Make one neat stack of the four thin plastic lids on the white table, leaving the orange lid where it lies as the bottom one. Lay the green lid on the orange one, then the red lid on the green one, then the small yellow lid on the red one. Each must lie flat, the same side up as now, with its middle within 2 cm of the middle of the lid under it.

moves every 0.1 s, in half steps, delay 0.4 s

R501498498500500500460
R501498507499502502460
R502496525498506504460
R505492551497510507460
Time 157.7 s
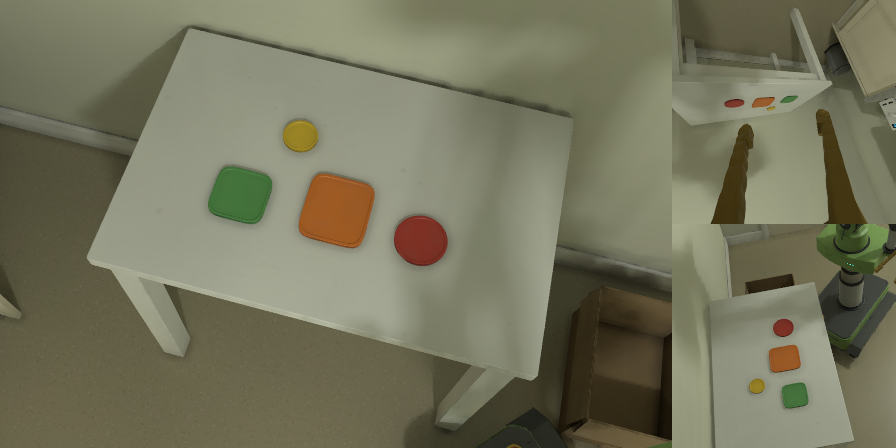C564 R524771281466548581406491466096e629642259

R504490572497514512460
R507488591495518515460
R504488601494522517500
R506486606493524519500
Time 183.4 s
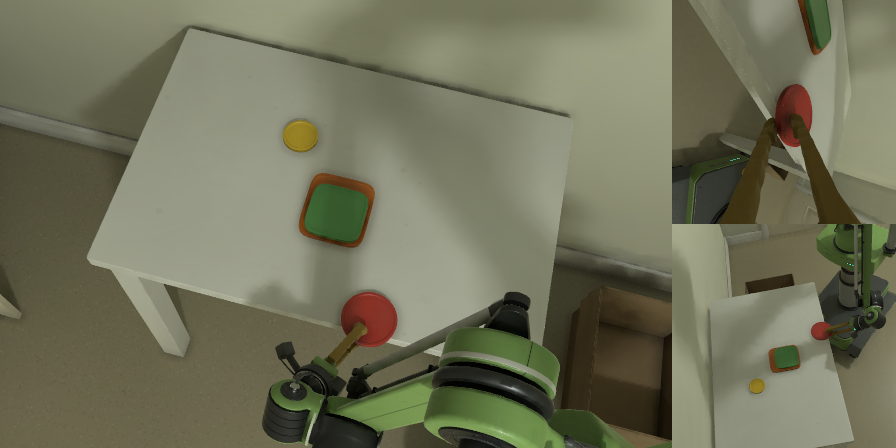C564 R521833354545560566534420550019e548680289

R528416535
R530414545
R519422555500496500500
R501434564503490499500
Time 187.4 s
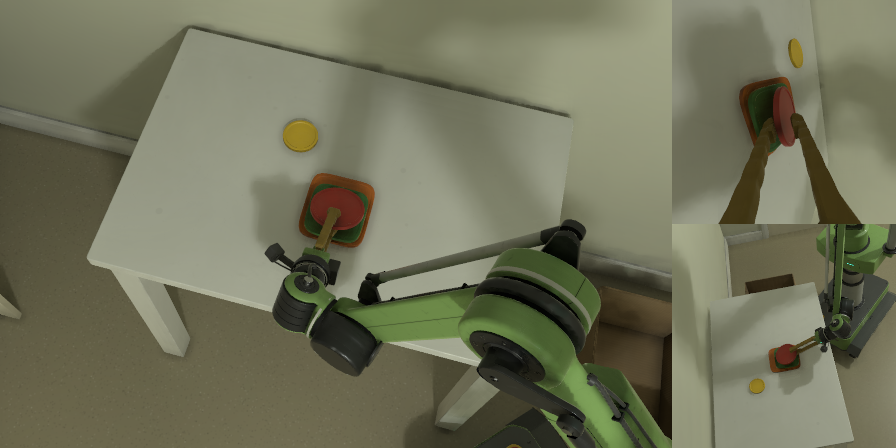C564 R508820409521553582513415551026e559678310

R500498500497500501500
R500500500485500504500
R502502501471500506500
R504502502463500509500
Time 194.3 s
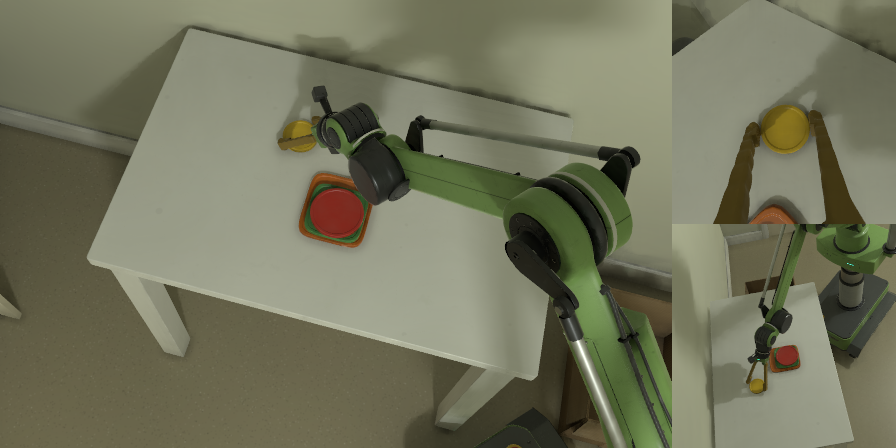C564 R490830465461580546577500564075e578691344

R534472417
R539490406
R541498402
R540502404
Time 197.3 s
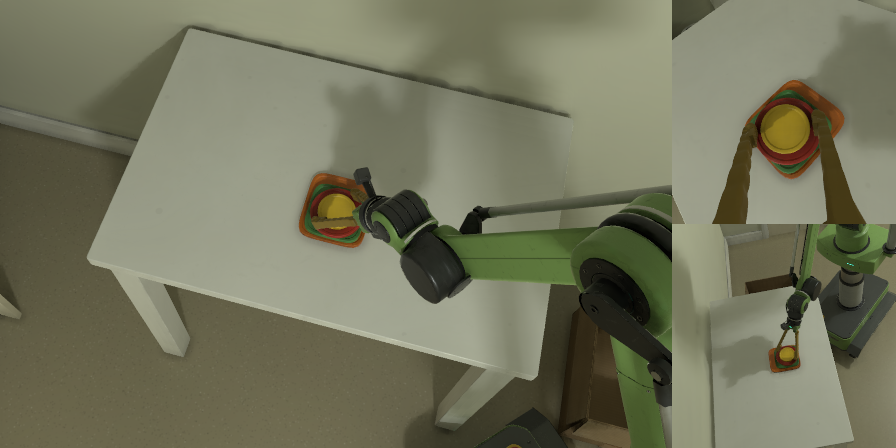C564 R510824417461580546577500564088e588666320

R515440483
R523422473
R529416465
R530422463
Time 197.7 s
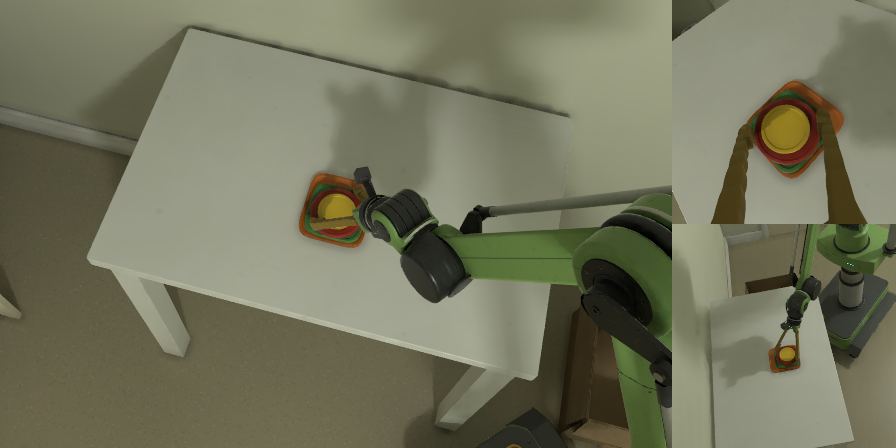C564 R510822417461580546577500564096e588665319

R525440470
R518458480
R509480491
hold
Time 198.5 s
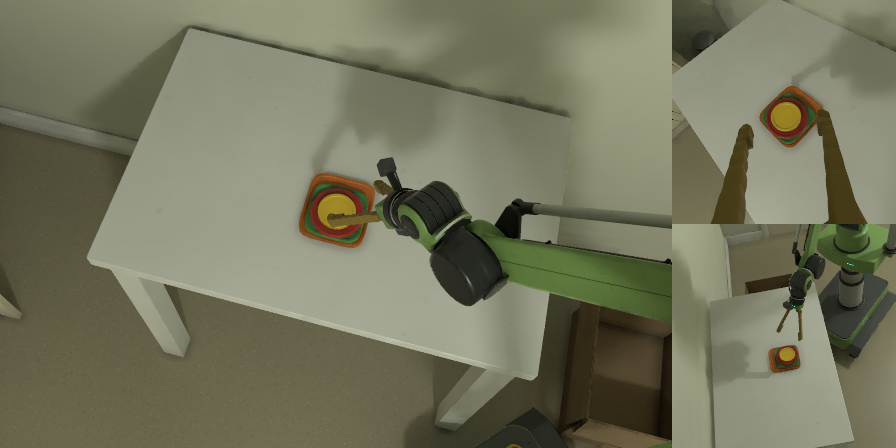C564 R518799407461580546577500564096e605651299

hold
hold
hold
hold
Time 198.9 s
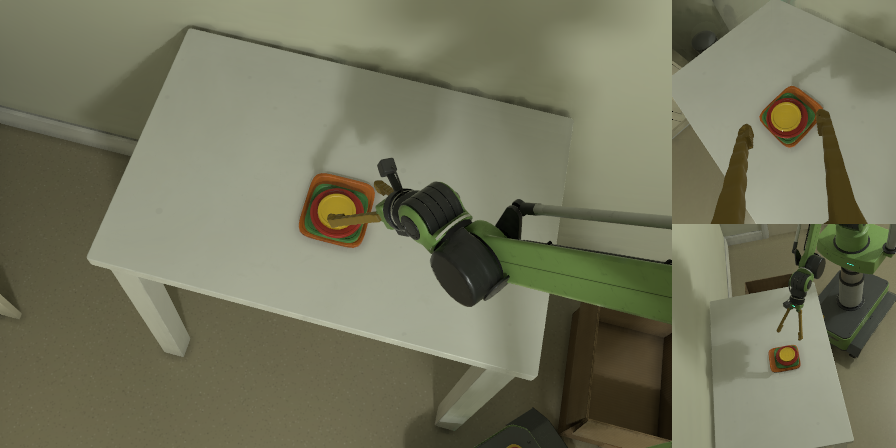C564 R518799408461580546577500564096e605651299

hold
hold
hold
hold
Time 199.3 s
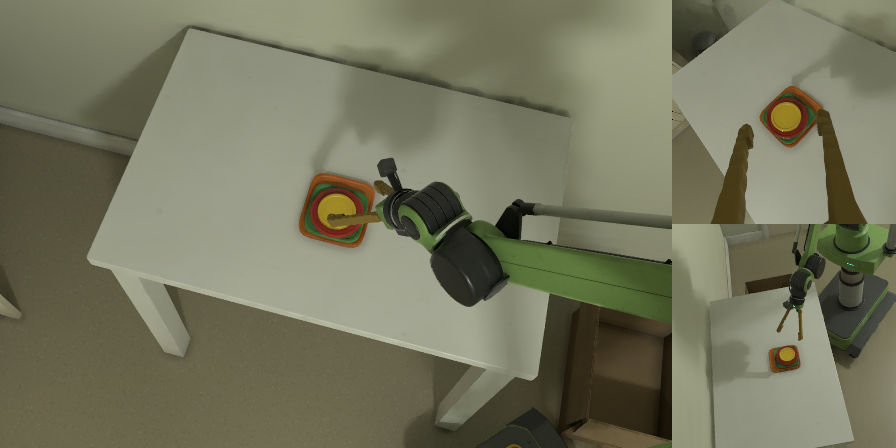C564 R518799408461580546577500564096e605651299

done
